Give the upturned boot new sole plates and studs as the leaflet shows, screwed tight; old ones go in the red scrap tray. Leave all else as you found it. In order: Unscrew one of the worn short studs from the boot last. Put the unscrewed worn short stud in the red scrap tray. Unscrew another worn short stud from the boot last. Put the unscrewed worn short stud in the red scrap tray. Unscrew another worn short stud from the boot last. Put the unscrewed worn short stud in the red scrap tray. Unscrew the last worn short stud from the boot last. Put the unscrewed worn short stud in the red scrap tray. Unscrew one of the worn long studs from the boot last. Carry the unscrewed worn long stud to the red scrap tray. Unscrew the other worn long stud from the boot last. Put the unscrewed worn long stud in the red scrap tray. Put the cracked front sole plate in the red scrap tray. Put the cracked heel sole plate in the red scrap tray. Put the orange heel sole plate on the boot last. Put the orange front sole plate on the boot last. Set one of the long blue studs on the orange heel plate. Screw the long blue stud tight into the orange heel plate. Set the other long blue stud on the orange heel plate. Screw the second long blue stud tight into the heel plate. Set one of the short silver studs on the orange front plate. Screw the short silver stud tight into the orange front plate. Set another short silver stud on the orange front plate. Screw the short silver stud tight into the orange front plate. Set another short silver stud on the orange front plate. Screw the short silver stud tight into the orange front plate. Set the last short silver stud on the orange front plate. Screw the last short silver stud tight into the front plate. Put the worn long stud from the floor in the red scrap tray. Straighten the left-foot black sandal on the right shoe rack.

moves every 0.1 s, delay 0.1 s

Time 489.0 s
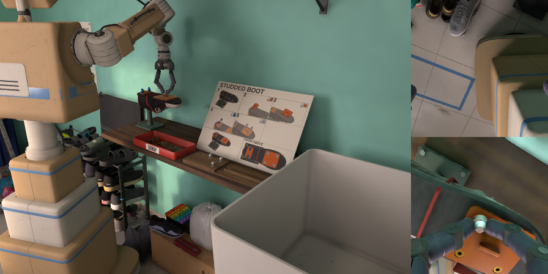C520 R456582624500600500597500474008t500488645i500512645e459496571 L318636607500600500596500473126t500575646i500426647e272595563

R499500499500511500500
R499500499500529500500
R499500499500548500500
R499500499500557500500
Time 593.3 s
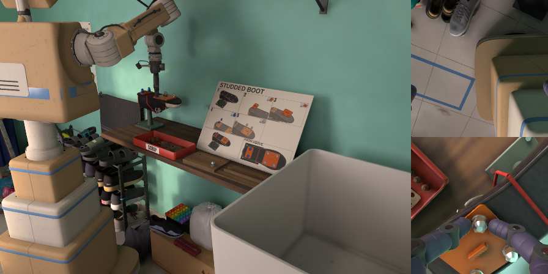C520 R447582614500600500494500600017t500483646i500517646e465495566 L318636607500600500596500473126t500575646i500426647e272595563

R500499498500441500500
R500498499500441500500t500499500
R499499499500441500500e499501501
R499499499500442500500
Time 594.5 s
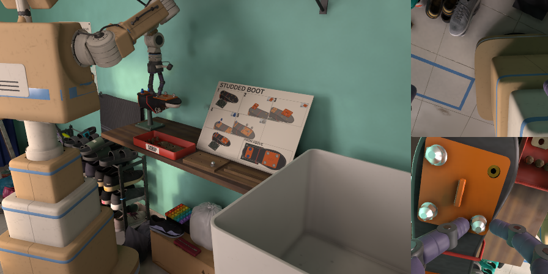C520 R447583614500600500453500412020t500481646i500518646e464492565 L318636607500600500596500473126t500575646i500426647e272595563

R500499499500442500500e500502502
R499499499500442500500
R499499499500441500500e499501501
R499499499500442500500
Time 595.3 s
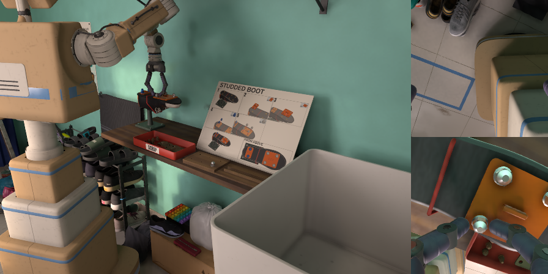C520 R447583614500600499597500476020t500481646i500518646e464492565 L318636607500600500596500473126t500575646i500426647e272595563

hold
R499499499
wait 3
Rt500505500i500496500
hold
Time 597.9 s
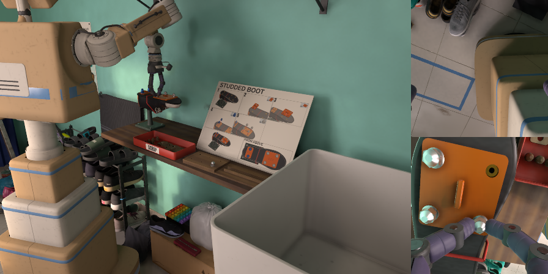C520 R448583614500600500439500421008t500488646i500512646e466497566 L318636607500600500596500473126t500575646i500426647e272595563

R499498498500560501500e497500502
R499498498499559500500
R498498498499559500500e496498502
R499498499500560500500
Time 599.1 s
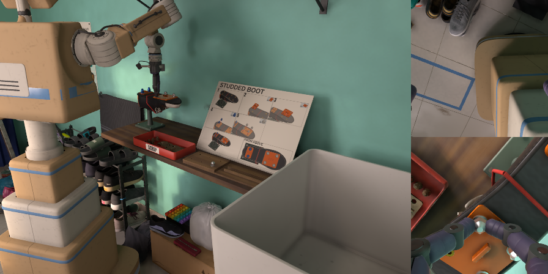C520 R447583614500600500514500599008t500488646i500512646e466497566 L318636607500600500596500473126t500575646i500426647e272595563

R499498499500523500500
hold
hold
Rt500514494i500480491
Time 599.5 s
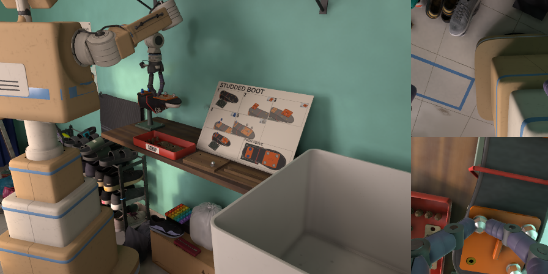C520 R447583614500600500553500585008t500488646i500512646e467499566 L318636607500600500596500473126t500575646i500426647e272595563

R499498499500499500500t500505498i500493497
R499498499500496500500t500499500i500501500
R499498499500490500500t500497500i500503500
R499498499500471500500t500496500i500503500e496494500
R500498499500452500500
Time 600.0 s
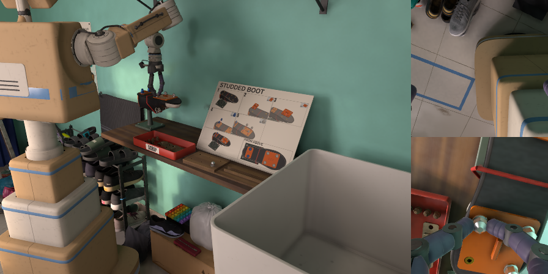C520 R447583614500600500547500588012t500486646i500515646e467498566 L318636607500600500596500473126t500575646i500426647e272595563

R500498499500443500500
R499498499500441500500t500498500
R499498499500442500500i500501500e493490500
R500498498500441500500
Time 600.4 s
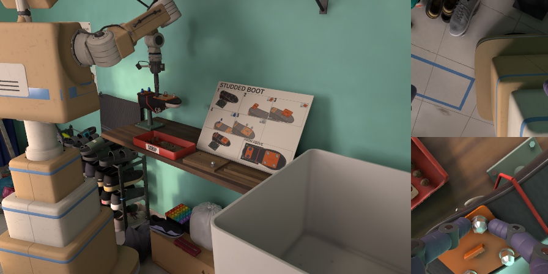C520 R447583614500600500474500596017t500483646i500517646e465495566 L318636607500600500596500473126t500575646i500426647e272595563

R500498499500442500500e497496500
R499499499500440500500e500503502
R499499499500441500500
R499499499500443500500e500502501
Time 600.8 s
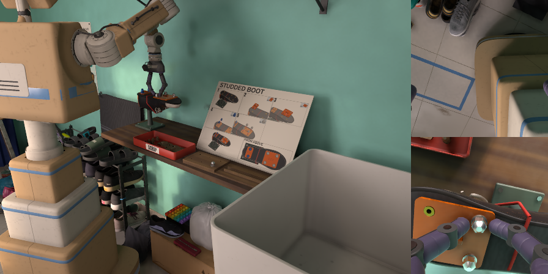C520 R447582614500600500409500541019t500482646i500517646e464493565 L318636607500600500596500473126t500575646i500426647e272595563

R499499499501442500500
R500499499500441500500e500502501
R500498499500440500500
R499499499500442500500e499502502
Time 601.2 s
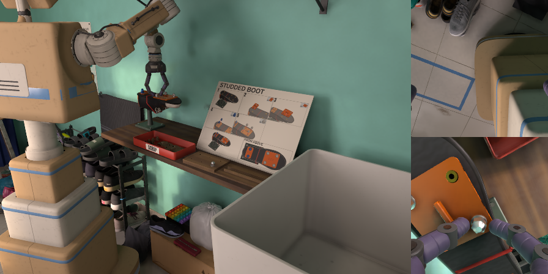C520 R447583614500600500409500459019t500482646i500517646e464493565 L318636607500600500596500473126t500575646i500426647e272595563

R499499499501442500500
R499499499500441500500e499501501
R499498498500441500500
R500499498500441500500e499500501
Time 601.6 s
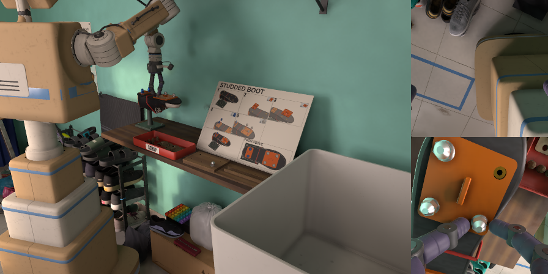C520 R447583614500600500472500404019t500482646i500517646e464493565 L318636607500600500596500473126t500575646i500426647e272595563

R500498499501441500500e500501501
R500499499501442500500e500502502
R499499499500442500500
R499499499500441500500e499503502
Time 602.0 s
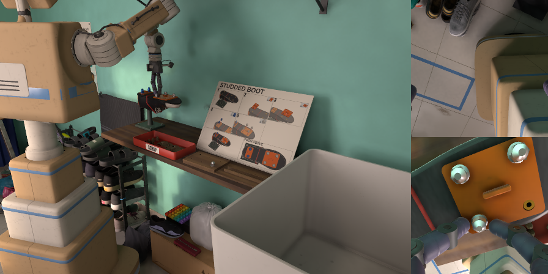C520 R447583614500600500545500411019t500482646i500517646e464493565 L318636607500600500596500473126t500575646i500426647e272595563

R499498499501441500500
R500499499501446500500e501503501
R500498499500466500500
R500499499500487500500
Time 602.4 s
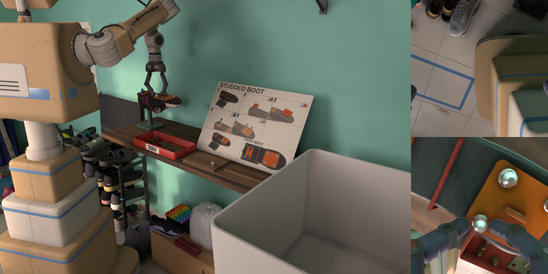C520 R447583614500600500599500485019t500482646i500517646e464493565 L318636607500600500596500473126t500575646i500426647e272595563

hold
hold
Rt500505500i500496500
hold
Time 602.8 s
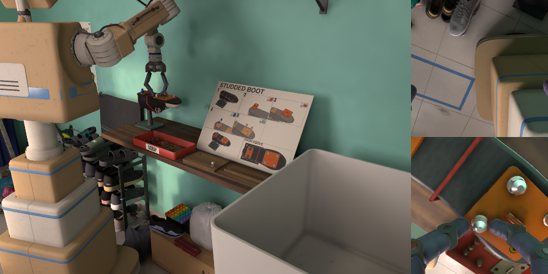C520 R447583614500600500600500496019t500482646i500517646e464493565 L318636607500600500596500473126t500575646i500426647e272595563

Rt500505500
Rt500505500i500496500
Rt500504498i500494498
Rt500512494i500482492
Rt500519489i500472484
Rt500521489i500470483
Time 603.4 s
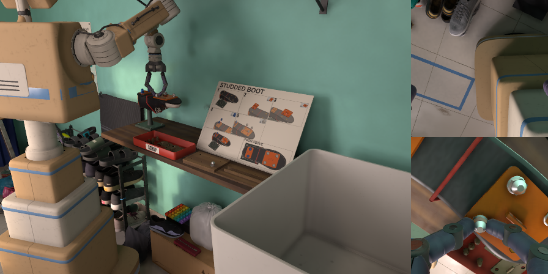C520 R447583614500600500600500496009t500488645i500513646e464493565 L318636607500600500596500473126t500575646i500426647e272595563

R500498499500504500500i500470483
R500498499500524500500
R499498499500546500500
R500498499500558500500
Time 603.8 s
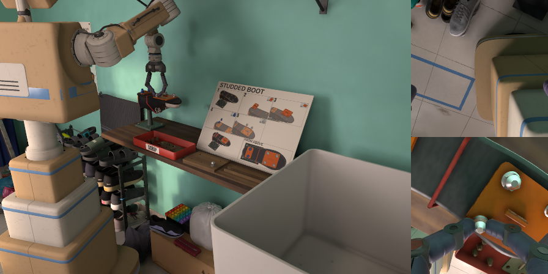C520 R447583614500600500598500482008t500488645i500512645e465494565 L318636607500600500596500473126t500575646i500426647e272595563

R500498498500560500500e501505502
R500498498500560499500
R499498498500560499500e498501502
R500498498500560500500e498500502
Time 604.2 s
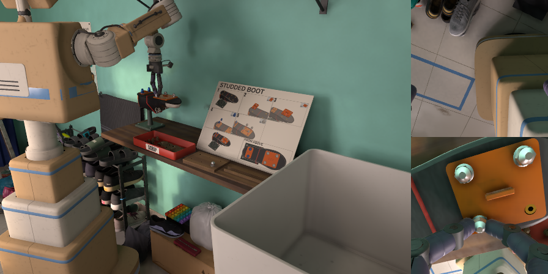C520 R447583614500600500541500409008t500488645i500512645e466497566 L318636607500600500596500473126t500575646i500426647e272595563

R500498498500560500500
R499498498500559500500e498501502
R499498498500559500500e498499501
R499498498500559500500e497497501
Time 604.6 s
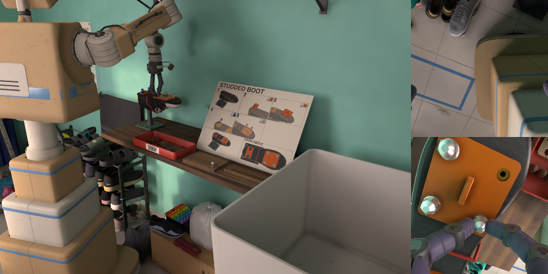C520 R447583614500600500456500410008t500488645i500512645e466497566 L318636607500600500596500473126t500575646i500426647e272595563

R499498498500559501500
R499498498500559501500e498500502
R499498498500560500500
R499498498499560500500e497500502
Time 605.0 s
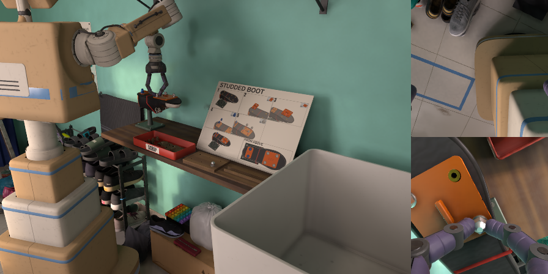C520 R448583614500600500403500476008t500488645i500512645e467497565 L318636607500600500596500473126t500575646i500426647e272595563

R499498498500560501500
R499498498500560500500e498499501
R499498499500559500500
R499498499500560500500e497498502
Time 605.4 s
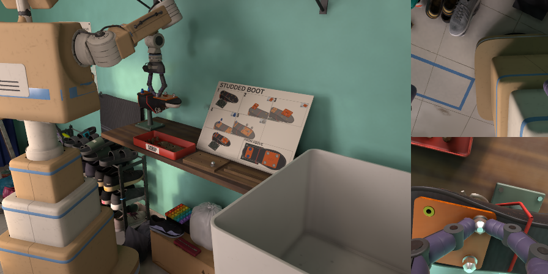C520 R448583614500600500420500560008t500488645i500512645e467497566 L318636607500600500596500473126t500575646i500426647e272595563

R499498499500555500500
R499498499500536500500
hold
hold
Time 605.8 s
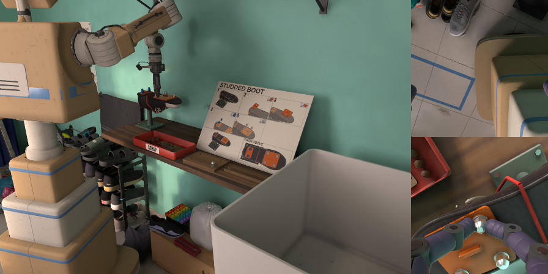C520 R448583614500600500471500596008t500488645i500512645e466497566 L318636607500600500596500473126t500575646i500426647e272595563

hold
R499498499500501500500t500511495i500484493
Rt500501500i500499500
Rt500498500i500502500
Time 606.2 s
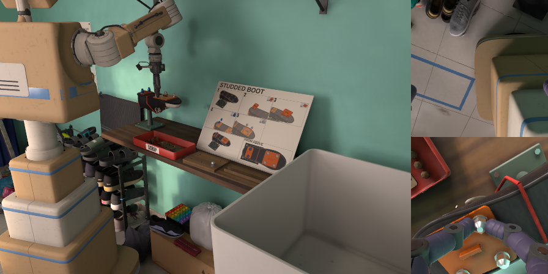C520 R448583614500600500471500596009t500488645i500513646e467498566 L318636607500600500596500473126t500575646i500426647e272595563

Rt500497500i500503500
hold
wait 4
R499498499
R499492498500499500500t500498500i500501500
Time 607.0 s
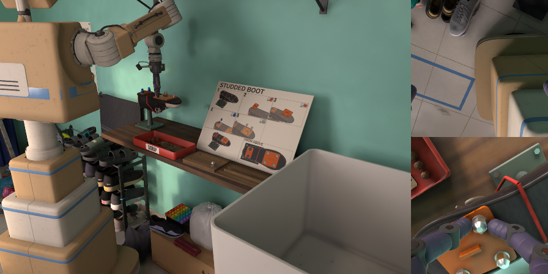C520 R447583614500600500472500596015t500484646i500516646e467498566 L318636607500600500596500473126t500575646i500426647e272595563

R499482498500498500500e495487497
R496477489500494500500e497478489
R490479472500488500500t500499500i500501500e506479480
R487488454500483500500e516487474
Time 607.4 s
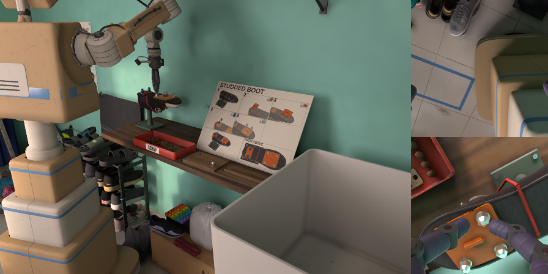C520 R446576611500600500465500594018t500482646i500517646e466492564 L318636607500600500596500473126t500575646i500426647e272595563

R488499445500481500500e521495473
R495512445500480500500
R508525450499480501500
R520535458501479503500
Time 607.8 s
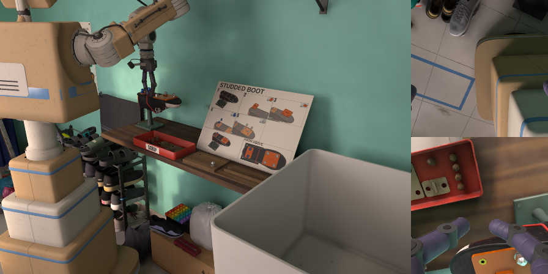C520 R443577592501600501443499582019t500482646i500518646e475489551 L318636607500600500596500473126t500575646i500426647e272595563

R528541464505479506500
R531543467508480507500
R531542468510480506500e529556434
R533540466510480503500e519558428
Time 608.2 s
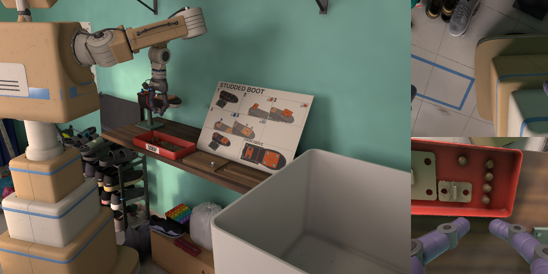C520 R455596574491599508420487558019t500482646i500518646e490505532 L318636607500600500596500473126t500575646i500426647e272595563

R535534463508480498500
R537525459505480494500
R538516457502480491500
R539508455501480490500e487514449
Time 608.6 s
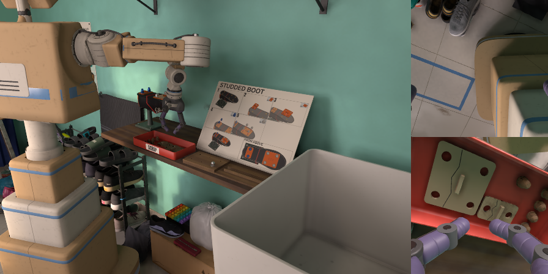C520 R470610558489598515406485531019t500482646i500518646e494525503 L318636607500600500596500473126t500575646i500426647e272595563

R539502453501481490500e482502448
R539499452501481490500e479491451
R540498453501480490500e478485458 Le501499499
R540498453499480490500
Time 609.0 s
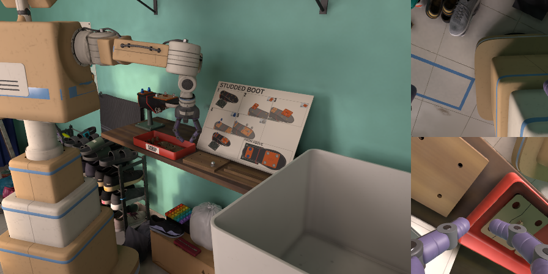C520 R487611538498599515400497503019t500482646i500518646e485528480 L318636607500600500596500473126t500575646i500426647e272595563

R540498453498480490500
R536498457498482492500
R530500463497484494500
R523504472496488497500
